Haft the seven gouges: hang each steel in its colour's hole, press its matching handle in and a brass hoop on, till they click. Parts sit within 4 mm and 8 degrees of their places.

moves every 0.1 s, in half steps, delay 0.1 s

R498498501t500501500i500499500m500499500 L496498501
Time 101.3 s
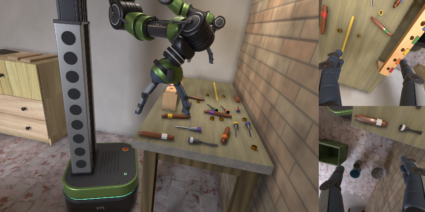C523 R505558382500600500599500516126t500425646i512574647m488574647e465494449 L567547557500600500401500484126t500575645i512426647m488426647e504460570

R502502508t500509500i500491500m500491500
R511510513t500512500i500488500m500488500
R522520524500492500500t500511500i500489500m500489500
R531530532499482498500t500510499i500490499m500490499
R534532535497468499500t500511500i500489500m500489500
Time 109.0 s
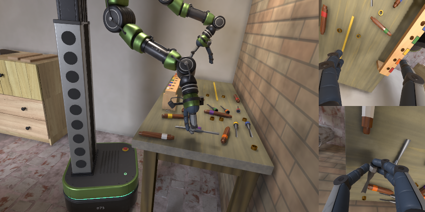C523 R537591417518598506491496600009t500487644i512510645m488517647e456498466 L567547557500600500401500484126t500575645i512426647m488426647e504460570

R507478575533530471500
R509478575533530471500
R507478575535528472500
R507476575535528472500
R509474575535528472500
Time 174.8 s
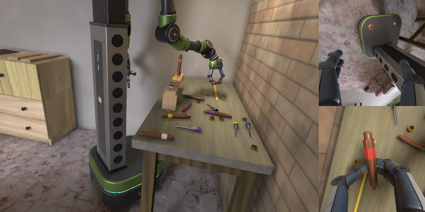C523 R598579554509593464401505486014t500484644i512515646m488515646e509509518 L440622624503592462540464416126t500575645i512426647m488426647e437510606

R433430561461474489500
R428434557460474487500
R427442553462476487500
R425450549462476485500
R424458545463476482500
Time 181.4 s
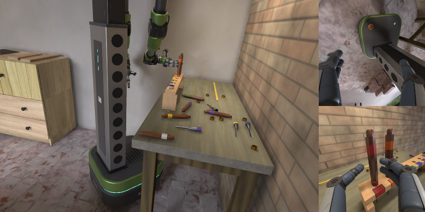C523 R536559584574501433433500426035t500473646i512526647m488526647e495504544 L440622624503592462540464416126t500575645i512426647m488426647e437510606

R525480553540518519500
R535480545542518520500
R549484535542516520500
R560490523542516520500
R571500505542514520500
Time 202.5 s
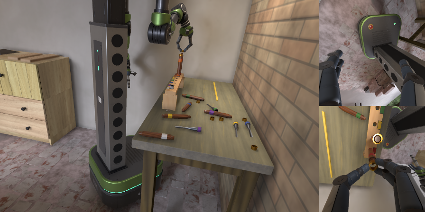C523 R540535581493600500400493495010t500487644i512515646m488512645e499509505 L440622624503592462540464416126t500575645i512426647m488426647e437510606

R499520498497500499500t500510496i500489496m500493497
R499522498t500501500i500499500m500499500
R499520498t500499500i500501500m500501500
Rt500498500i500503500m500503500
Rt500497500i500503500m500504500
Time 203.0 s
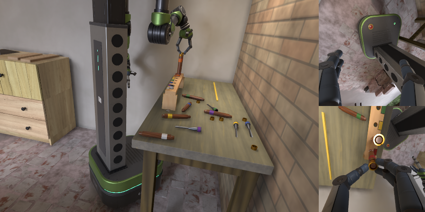C523 R540539581494600498400494495013t500485645i512517646m488513646e499509504 L440622624503592462540464416126t500575645i512426647m488426647e437510606

Rt500491500i500508500m500510500
Rt500490501i500508500m500511501
Ri500505500m500508501
hold
hold
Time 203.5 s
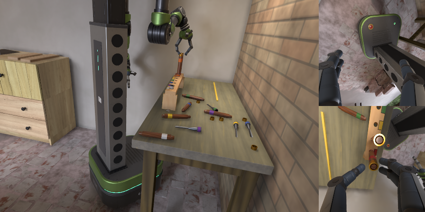C523 R541540581494600498400494495032t500475645i512525646m488524646e499509504 L440622624503592462540464416126t500575645i512426647m488426647e437510606

R497490497
R496474495
R496466495t500508500i500492500m500492500
Rt500512500i500488500m500488500
Rt500512500i500488500m500488500
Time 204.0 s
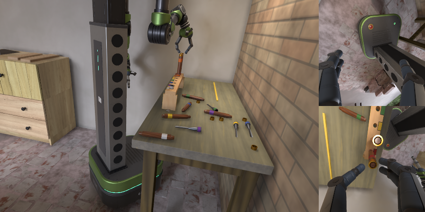C523 R540537580494600498400494495031t500475646i512524646m488524647e499509504 L440622624503592462540464416126t500575645i512426647m488426647e437510606

R499494496t500503499i500498499m500497499
Rt500513495i500490497m500490497
Rt500502500i500499500m500498500
Rt500511496i500491497m500491497
Rt500498502i500500501m500500501
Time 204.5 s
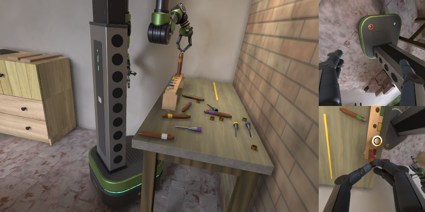C523 R540535580494600498400494495003t500490644i512511645m488510645e499509504 L440622624503592462540464416126t500575645i512426647m488426647e437510606

Rt500504499i500497499m500497499
Rt500510495i500492497m500491497
R499504498t500499501i500500501m500500501
R499514498t500493503i500503502m500504502
R497524499
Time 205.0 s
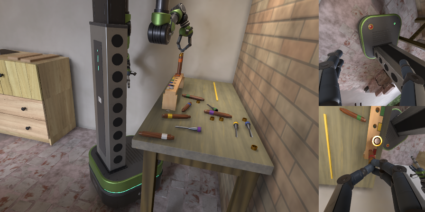C523 R540535580494600498400494495000t500495643i512507645m488506645e499509504 L440622624503592462540464416126t500575645i512426647m488426647e437510606

R497530499
R497530499i500502501
Rt500495502m500502501
Rt500498502i500500501m500501501
Rt500501500i500498500m500498500
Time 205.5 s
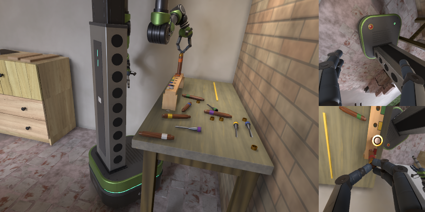C523 R540537580495600499400495495000t500492643i512509645m488508645e499509504 L440622623504592462540464416126t500575645i512426647m488426647e437509606

Rt500505499i500495499m500495499
Rt500507498i500493498m500494498
Rt500508497m500493498
R499518496t500503499i500497499m500496499
R501510496t500499501i500502501m500499501
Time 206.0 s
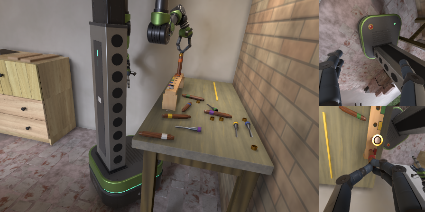C523 R540537580495600499400495495000t500494642i512505644m488508644e499509504 L440622624503592462540464416126t500575645i512426647m488426647e437510606

R501504496
R501498497
R499488498
R502476499
R520462502504506499500t500501500i500499500m500499500
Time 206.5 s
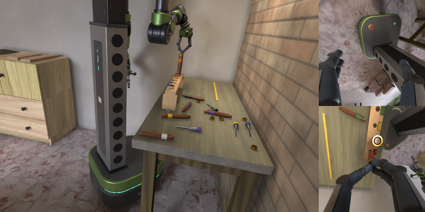C523 R540536580494600498400494495000t500493643i512507645m488507645e499510504 L440622624503592462540464416126t500575645i512426647m488426647e437510606

R542456506505514496500t500491503i500508502m500508502
R570470503503524497500t500482503i500516502m500517502
R591494496500530500500t500481502i500518501m500518501
R596528480493532504500i500512500
R590558465487532506500
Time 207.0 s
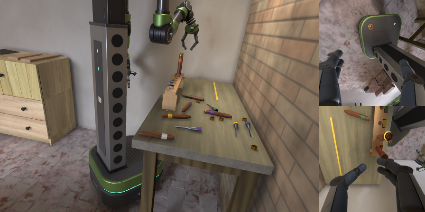C523 R551531581495600500400495507028t500477646i512522647m488522647e501510511 L440622624503592462540464416126t500575645i512426647m488426647e437510606

R577580450482530510500
R564588444480528511500
R552588446481524512500
R539580452483520512500
R528564464486514509500
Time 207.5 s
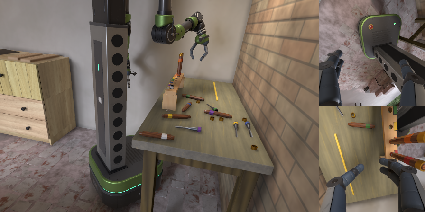C523 R565547572486599490404489528035t500473646i512525646m488526647e504510515 L440622624503592462540464416126t500575645i512426647m488426647e437510606

R519546475490510507500
R510528484
hold
hold
hold
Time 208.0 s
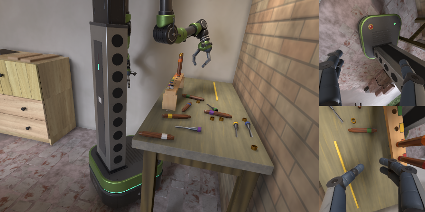C523 R569554568481597485407487534035t500473646i512525646m488526647e506509517 L440622624503592462540464416126t500575645i512426647m488426647e437510606

hold
B498498500
B492493499
B482485499
B472476498
B464469498
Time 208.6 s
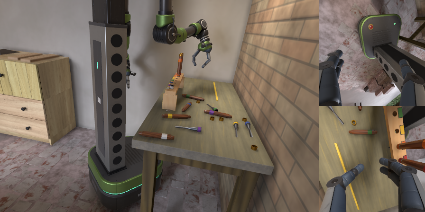C523 R568555564481597485407487534035t500473646i512525646m488526647e505509513 L439622620503592461540463416126t500575645i512426647m488426647e436510602

B458463497
B453459497
B450457497
B449457497
B451458497
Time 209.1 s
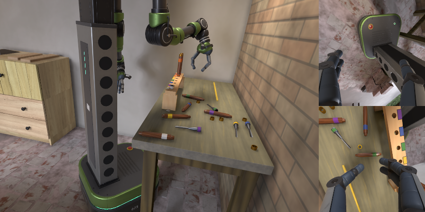C523 R561554536481597486407487535035t500473646i512525646m488526647e498509483 L434622594503592462539464416126t500575645i512426647m488426647e430510573

B454461497
B459465497
B466471498
B474477499
B483485499
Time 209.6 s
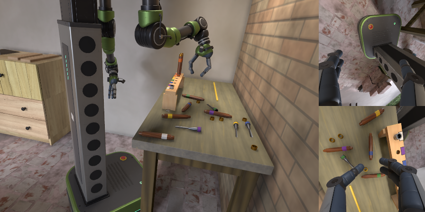C523 R553554502481597486407487536035t500473646i512525646m488526647e490509454 L426621561503592462538464415126t500575645i512426647m488426647e422510544

B492493499
hold
hold
hold
hold
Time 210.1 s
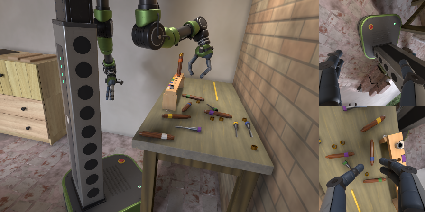C523 R552554497481597486408487536035t500473646i512525646m488526647e488509448 L425622556502592462538464415126t500575645i512426647m488426647e421510538

hold
R507504483
R521514474
R543530457501504497500
R563544440501506496500
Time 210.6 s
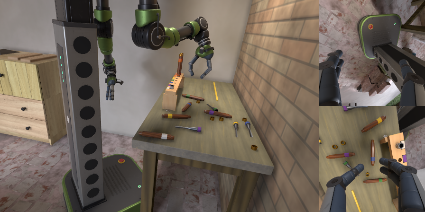C523 R553555495481597486408487536035t500473646i512525646m488526647e488509447 L424622555502592462538464415126t500575645i512426647m488426647e421510538

R576554421501512491500
R585560410503516489500
R587562405501518485500
R589564404501520485500
R590566406501520485500
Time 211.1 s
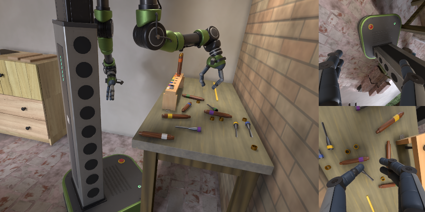C523 R568565481484598488410491543035t500473646i512525646m488526647e489509446 L425622556502592462538464415126t500575645i512426647m488426647e421510538

R590568408501520485500
R590570406503520482500
R588570407503518482500
R583570411501516485500
R575568419500514487500
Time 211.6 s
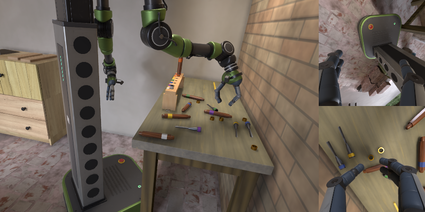C523 R586579463492599492416498555035t500473646i512525646m488526647e496509447 L425622556502592462538464415126t500575645i512426647m488426647e421510538

R560560437
R540548456500506494500
R521530474
hold
hold
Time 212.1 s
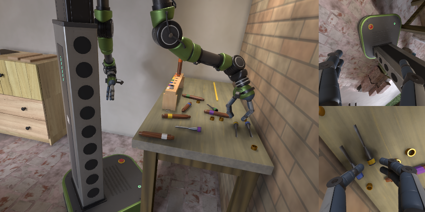C523 R597590451497600492420502560035t500473646i512525646m488526647e505507447 L425622556502592462538464415126t500575645i512426647m488426647e421510538

hold
hold
R501508502
R503520503
R504532505500498500500
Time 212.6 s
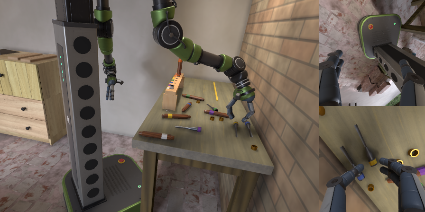C523 R598592451498600492420503560035t500473646i512525646m488526647e506507447 L425622555502592462538464415126t500575645i512426647m488426647e421510538

R501540504
R499536503
R500528500
R497518499
hold
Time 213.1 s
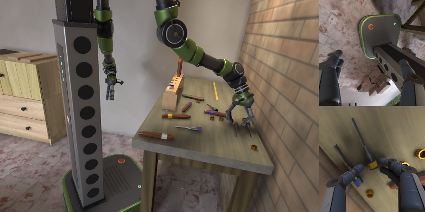C523 R598599451498600492420503560035t500473646i512525646m488526647e510506449 L425622556502592462538464415126t500575645i512426647m488426647e421510538

hold
Rt500505500i500496501m500497501
Rt500512500i500489500m500489501
Rt500512500i500488500
Rt500511500i500489500m500488500
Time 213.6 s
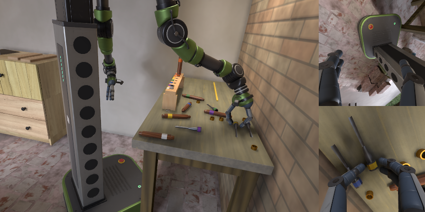C523 R598599452498600493420502560028t500478646i512522647m488524647e510506449 L424622556502592462538464415126t500575645i512426647m488426647e421510538

Rt500503500i500494500m500494500
Rt500500499i500500499m500494500
Rt500506498i500494498m500498500
Rt500513495i500489496m500494498
Rt500519492i500483494m500490496
